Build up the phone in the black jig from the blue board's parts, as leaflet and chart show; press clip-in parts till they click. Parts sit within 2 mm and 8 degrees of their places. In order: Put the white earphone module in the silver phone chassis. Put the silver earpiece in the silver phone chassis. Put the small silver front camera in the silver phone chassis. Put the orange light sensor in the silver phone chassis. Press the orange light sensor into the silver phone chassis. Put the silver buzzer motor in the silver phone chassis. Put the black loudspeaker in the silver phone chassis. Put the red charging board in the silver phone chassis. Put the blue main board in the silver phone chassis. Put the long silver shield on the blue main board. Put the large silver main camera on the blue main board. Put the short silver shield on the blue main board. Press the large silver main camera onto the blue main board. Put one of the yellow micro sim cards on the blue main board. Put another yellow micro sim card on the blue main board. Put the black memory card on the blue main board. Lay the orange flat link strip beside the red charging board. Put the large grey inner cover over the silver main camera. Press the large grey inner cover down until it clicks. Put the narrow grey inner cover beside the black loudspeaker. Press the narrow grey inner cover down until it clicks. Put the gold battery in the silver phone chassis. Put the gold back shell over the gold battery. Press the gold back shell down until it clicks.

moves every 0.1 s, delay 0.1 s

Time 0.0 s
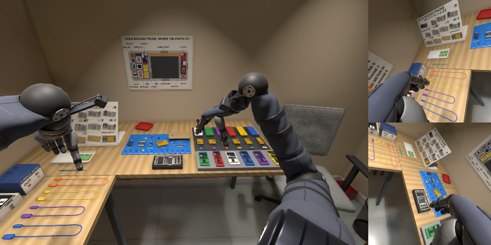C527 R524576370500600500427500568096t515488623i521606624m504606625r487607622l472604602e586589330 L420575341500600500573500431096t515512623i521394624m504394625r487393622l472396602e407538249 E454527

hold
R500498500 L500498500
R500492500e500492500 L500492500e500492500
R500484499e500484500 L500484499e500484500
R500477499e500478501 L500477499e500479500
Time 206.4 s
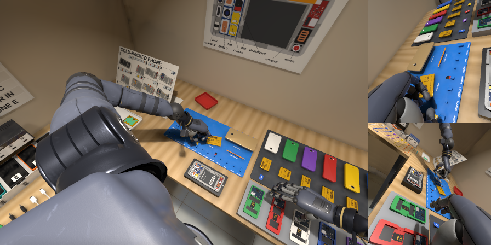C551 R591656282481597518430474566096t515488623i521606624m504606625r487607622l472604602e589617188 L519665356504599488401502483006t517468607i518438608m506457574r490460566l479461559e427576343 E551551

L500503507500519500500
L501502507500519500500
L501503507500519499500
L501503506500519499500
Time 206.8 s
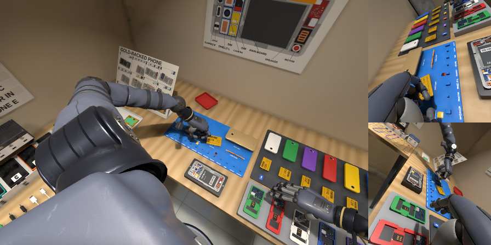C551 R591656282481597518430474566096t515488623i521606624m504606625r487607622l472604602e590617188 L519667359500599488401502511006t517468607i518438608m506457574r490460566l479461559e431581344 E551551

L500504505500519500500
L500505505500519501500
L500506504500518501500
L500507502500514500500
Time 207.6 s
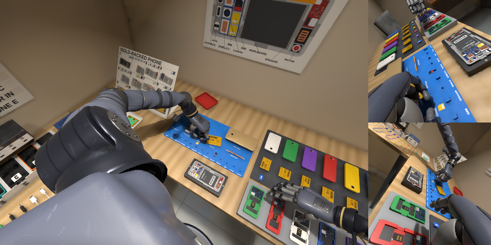C551 R591656282481597518430474566096t515488623i521606624m504606625r487607622l472604602e589617188 L519671362496599488413502548006t517468607i518438608m506457574r490460566l479461559e442591344 E551551

hold
L498509497
L496518494
L496520494
L498516497
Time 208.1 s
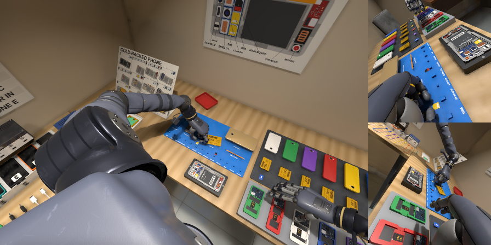C551 R591656282481597518430474566096t515488623i521606624m504606625r487607622l472604602e589617188 L518676361496599488412502548006t517468607i518438608m506457574r490460566l479461559e442592343 E551551

L500510499
L500506500
hold
hold
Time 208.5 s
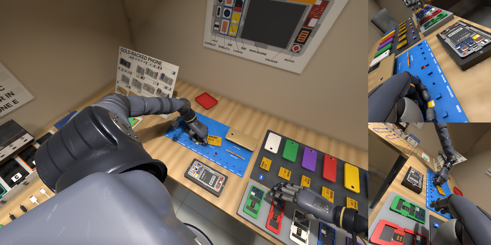C551 R591656282481597518430474566096t515488623i521606624m504606625r487607622l472604602e590617188 L518680361496599488412502548006t517468606i518438608m506457574r490460566l479461559e444595343 E551551

L500503500t500495501i500505500
hold
Li501505500
Li501505500
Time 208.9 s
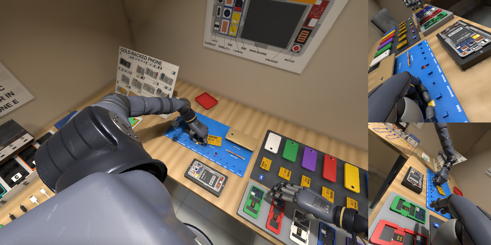C551 R591656282481597518430474566096t515488623i521606624m504606625r487607622l472604602e590617188 L518680361496599489412502548000t518464606i518442608m506457574r490460566l479461559e444595342 E551551

Lt500502499i500501499
Lt500502499i500501499m500500499r500500498l500500499
L499502499m500500498l500500498
L499500500t500500501i500501500m500500497r500500498
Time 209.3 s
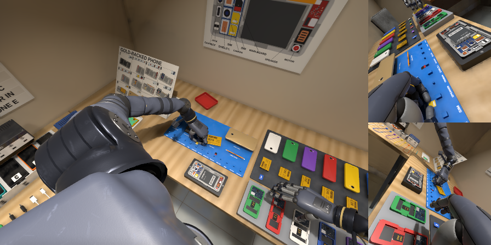C551 R591656282481597518430474566096t515488623i521606624m504606625r487607622l472604602e589617188 L518680361496599488412502548001t518466605i519443607m506457573r490460565l479461559e444595342 E551551

L499496500r500499498
L499491500
L500491500t500499500i500501500l500499499
L500495499i500502500
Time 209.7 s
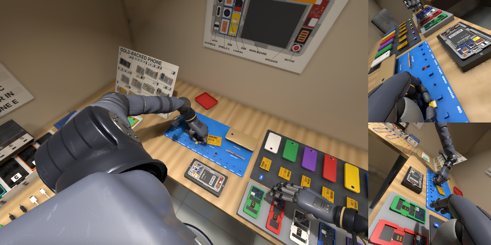C551 R591656282481597518430474566096t515488623i521606624m504606625r487607622l472604602e589617188 L518677360496599488412502548001t518466606i519443607m507457571r490459563l479461557e443594342 E551551

hold
L500500500t500498499
hold
L500496500
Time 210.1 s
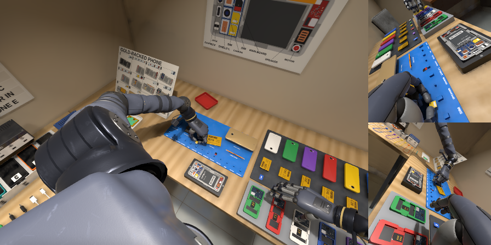C551 R591656282481597518430474566096t515488623i521606624m504606625r487607622l472604602e589617188 L518677360496599488412502548001t518466606i518444608m507457571r490459563l478460556e442593343 E551551

L500488499
L500480494
L500475485
L500477471500499500500
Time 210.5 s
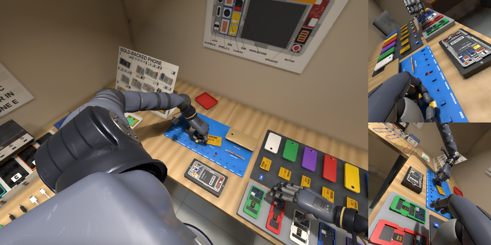C551 R591656282481597518430474566096t515488623i521606624m504606625r487607622l472604602e589617188 L518671358496599488412502548001t517466606i518444608m507457571r490459563l478460556e440590343 E551551

L499484457500498500500
L499492448500498500500
L500498446499498500500e488488499
L500502449499498500500
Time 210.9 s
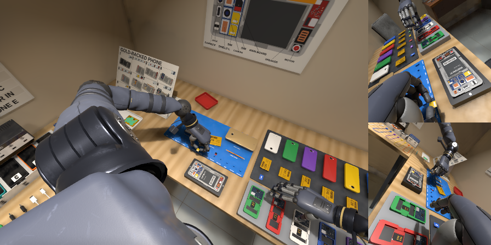C551 R591656282481597518430474566096t515488623i521606624m504606625r487607622l472604602e590617188 L518665340496599489411501546001t517466606i518444608m507457571r490459563l478460556e432583343 E551551

L500505455500498500500
L500509464500498500500
L500514475
L500516485500499499500
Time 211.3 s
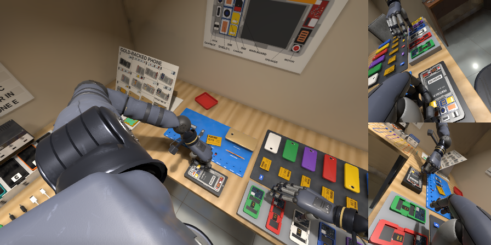C551 R591656282481597518430474566096t515488623i521606624m504606625r487607622l472604602e589617188 L518668322496599489410501543001t517466606i518444608m507457571r490459563l478460556e430583342 E551551

L500515494
L499511499
hold
hold
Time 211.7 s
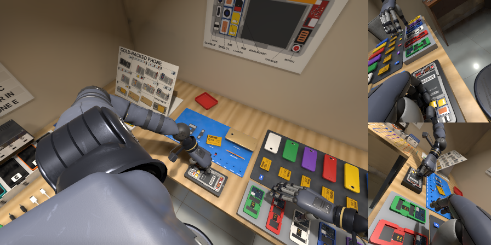C551 R591656282481597518430474566096t515488623i521606624m504606625r487607622l472604602e589617188 L518674320497599489410502543001t517466606i518444608m507457571r490459563l478460556e430587341 E551551

hold
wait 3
Lt500499500
Lt500499500i500501500
Lt500502500i500498500
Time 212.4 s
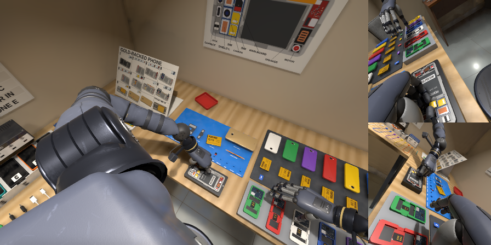C551 R591656282481597518430474566096t515488623i521606624m504606625r487607622l472604602e589617188 L518674320497599489410502543001t517466606i518444608m507457571r490459563l478460556e430587341 E551551

Lt500503501i500497500
Lt500503500i499495500
Lt500501500m500500502r500500502l500500501
hold
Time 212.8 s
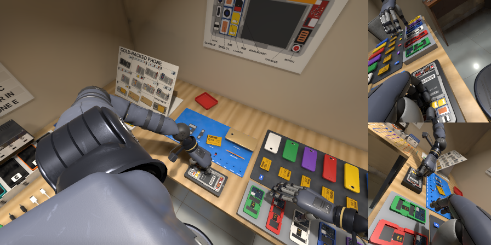C551 R591656282481597518430474566096t515488623i521606624m504606625r487607622l472604602e589617188 L518674320497599489410502543004t517468607i518441608m506457571r490459563l478460556e430587341 E551551

Lt500499500m500500502l501501502
L500499500m500500502r500501501l501501502
L500498500r500501501
L500495500
L500492500r500500501
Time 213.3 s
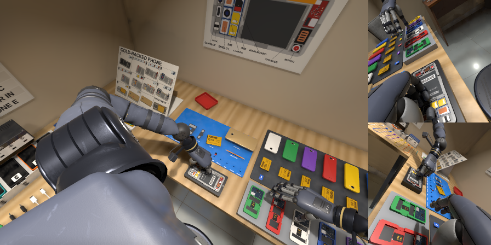C551 R591656282481597518430474566096t515488623i521606624m504606625r487607622l472604602e589617188 L518673320497599489410502543005t517468607i518438608m507457574r490460565l479461559e430586341 E551551

L500492500
hold
hold
hold
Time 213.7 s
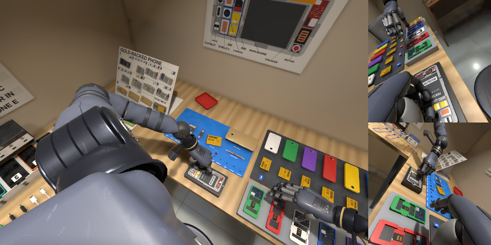C551 R591656282481597518430474566096t515488623i521606624m504606625r487607622l472604602e589617188 L518671320497599489410502543005t518468607i518438608m507457574r490460566l479461559e430585341 E551551

L502494502499500501500t500501500i500499500
L506488506
L513487514498502501500
L520491523497504501500
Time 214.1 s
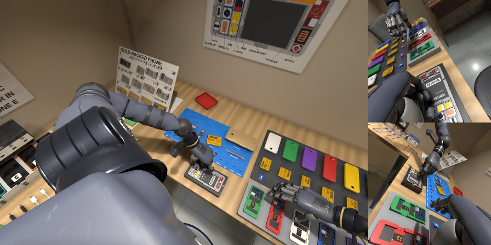C551 R591656282481597518430474566096t515488623i521606624m504606625r487607622l472604602e590617188 L519667322496599488410502543006t517468607i518437608m507457574r490460566l479461559e430584342 E551551

L527495532497504502500
L532498536497504502500
L532500536496504502500i500500499
L529502533496504502500
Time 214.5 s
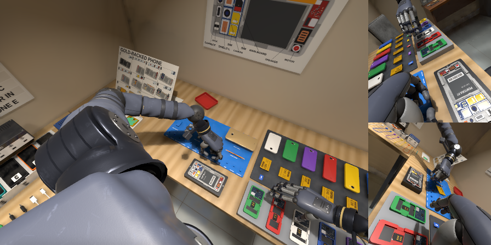C551 R591656282481597518430474566096t515488623i521606624m504606625r487607622l472604602e589617188 L531665335493598483413502549006t517468607i518437608m507457574r490460566l479461559e440591343 E551551

L525505528497504502500
L520509522498503502500
L512512514499502502500
L506513507
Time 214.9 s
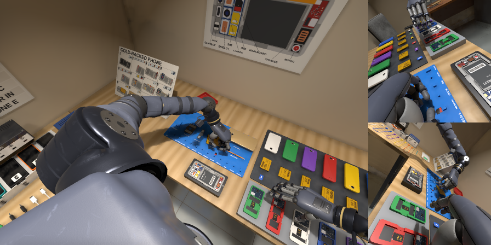C551 R591656282481597518430474567096t515488623i521606624m504606625r487607622l472604602e589617188 L541668346489597478415502553006t517469607i518437608m507457574r490460566l479461559e457598344 E551551

L502509502
L500504500
hold
hold
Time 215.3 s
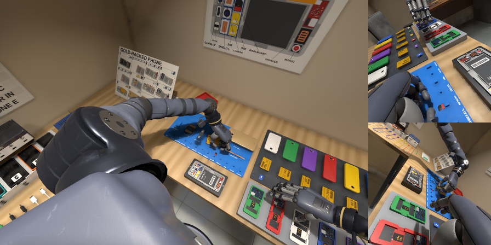C551 R591656282481597518430474566096t515488623i521606624m504606625r487607622l472604602e590617188 L542672347488597479415501553006t517469607i518437608m507457574r490460566l479461559e461599344 E551551

L497509496
L494518492
L495520493
L498516497500501499500
L500511498
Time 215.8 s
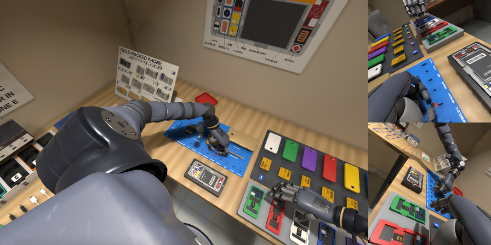C551 R591656282481597518430474566096t515488623i521606624m504606625r487607622l472604602e589617188 L540677345488597479415501553006t517469607i518437608m507457574r490460566l479461559e461602342 E551551

L500506499500500500500
hold
hold
Lt500496501i501505500
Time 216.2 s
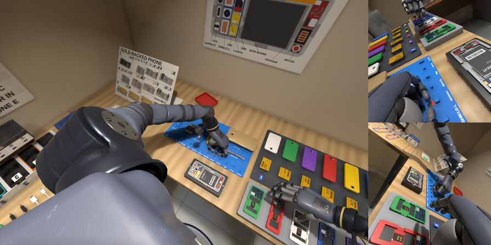C551 R591656282481597518430474566096t515488623i521606624m504606625r487607622l472604602e590617188 L540680345488597479416502554006t518468606i518437608m507457574r490460566l479461559e462603341 E551551

hold
hold
Li500505501
Lt499498501
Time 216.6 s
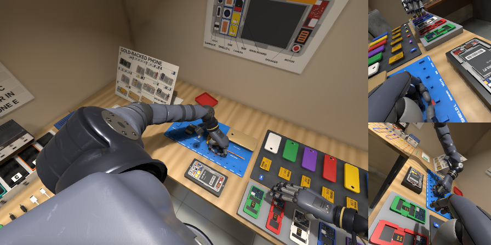C551 R591656282481597518430474566096t515488623i521606624m504606625r487607622l472604602e590617188 L540680345488597479416502554001t518465606i519442608m507457574r490460566l479461559e462603341 E551551

Lt499502501i499500500
Lt500501499i500500498m500500499r500500499l500500499
Lm500500498r500500498l500500498
L500502500t500499500i500502500m500500497r500500497
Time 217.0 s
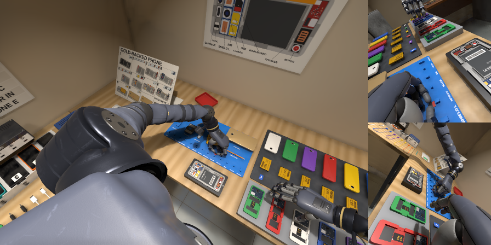C551 R591656282481597518430474566096t515488623i521606624m504606625r487607622l472604602e590617188 L540680345489597479416502554001t518466606i519443608m507457574r490460566l479461559e462603341 E551551

L499500500
L499496500e498496504
L499492500e496494505
L500491500
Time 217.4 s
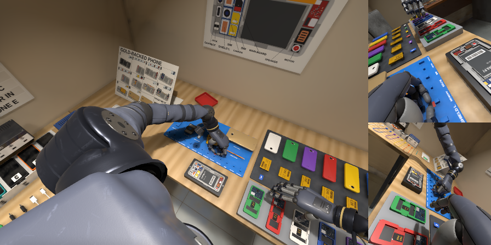C551 R591656282481597518430474566096t515488623i521606624m504606625r487607622l472604602e589617188 L540679345488597479416502554000t518466606i519444608m507457571r490460563l479461557e461602341 E551551

L500495499
hold
hold
hold
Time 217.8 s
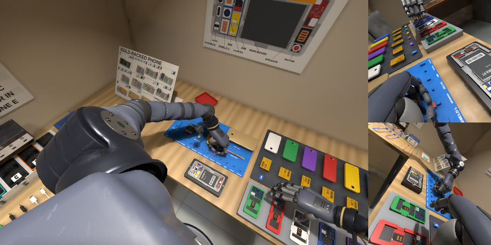C551 R591656282481597518430474566096t515488623i521606624m504606625r487607622l472604602e589617188 L540677345488597479416502554000t518466606i519444608m507457571r490460563l479461557e460601342 E551551

L500492500
L498483498
L492477492
L485476483500499500500
L475482473
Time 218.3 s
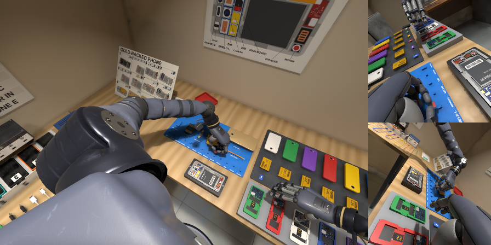C551 R591656282481597518430474566096t515488623i521606624m504606625r487607622l472604602e589617188 L538671343488597479416502554000t518466606i519444608m507457571r490460563l479461557e456598344 E551551

L468491466499499500500
L468499465499498500500
L472504469
L479511476e483492497
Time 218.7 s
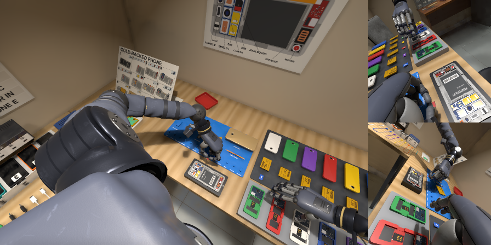C551 R591656282481597518430474566096t515488623i521606624m504606625r487607622l472604602e590617188 L527666330489597479414502552000t518466606i519444608m507457571r490460563l479461557e441592343 E551551

L486516484500499500500
L493515492
L497513497
L499507500
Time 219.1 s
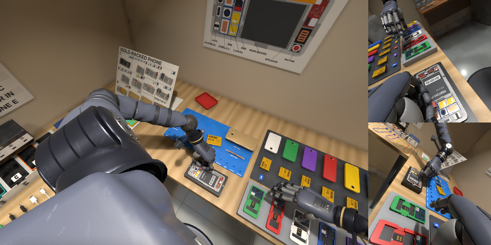C551 R591656282481597518430474566096t515488623i521606624m504606625r487607622l472604602e589617188 L520671323489597479414502551000t518466606i519444608m507457571r490460563l479461557e436590342 E551551

hold
L500500500
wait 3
L500501499
hold
